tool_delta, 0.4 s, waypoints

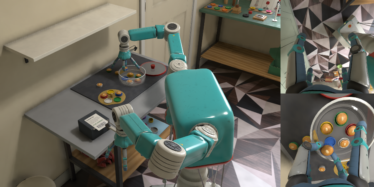R -101 992 1703, 0 100 1, -11 1 -99, 31, tips 0 -22 123, 88 0 115, 0 22 123, -81 0 119. L -68 936 897, -1 100 0, -8 0 100, 126, tips 0 73 123, 73 0 123, 0 -73 123, -73 0 123. Base. Camera 1081, 0 57 82, 100 0 0

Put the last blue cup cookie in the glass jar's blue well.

R498517502500501490485t500505498i500500500m500492497r500500500 L500500500500500500500 B500500500
